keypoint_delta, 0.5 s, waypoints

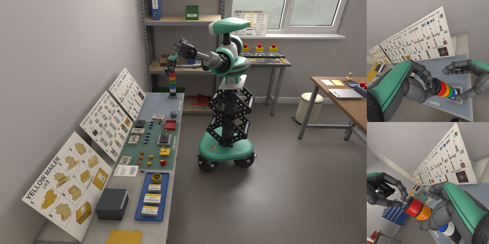R -124 747 1893, 43 2 -90, -90 0 -43, 71, tips 15 4 125, 21 90 125, 4 90 125, -12 91 121, -28 92 108. L -102 680 1852, 0 100 0, 85 0 52, 16, tips 15 -31 124, 24 -62 125, 6 -63 125, -9 -40 64, -21 -39 58. Base. Camera 942, -1 55 84, 100 1 0

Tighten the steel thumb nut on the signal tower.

R500500500504500502496500498t500500500i500500500m500500500r500499500 L499500500491500476511500522t501486496i499507498m499507497r500500496l500500496 B500500500
